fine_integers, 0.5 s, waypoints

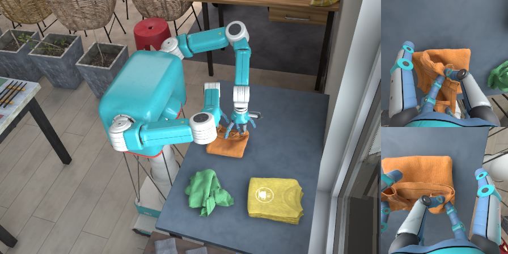R 295 60 100, 0 -12 -99, -71 70 -8, 0, tips 0 -7 122, 75 0 121, 0 6 124, -75 0 122. L 423 62 98, 0 -13 -99, 70 -71 9, 1, tips 0 7 123, 76 0 122, 0 -7 123, -75 0 122. Base. Camera 700 -1000 1369, -30 60 -74, 94 32 -12
29509,5976,9997,11827,-28495,1742,0,0,-730,12217,7547,0,12149,0,561,12408,-7535,0,12177,42261,6175,9834,27909,11452,-817,81,0,691,12298,7562,0,12210,0,-730,12325,-7547,0,12195,0,0,0

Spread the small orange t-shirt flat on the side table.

29559,7179,6245,11667,-28102,3011,23,0,2165,9719,7590,0,12132,0,-3540,7903,-7593,0,12154,42244,7341,6089,27131,11135,-1382,0,0,-2349,9641,7609,0,12186,0,3245,8069,-7539,0,12196,0,-1,-2
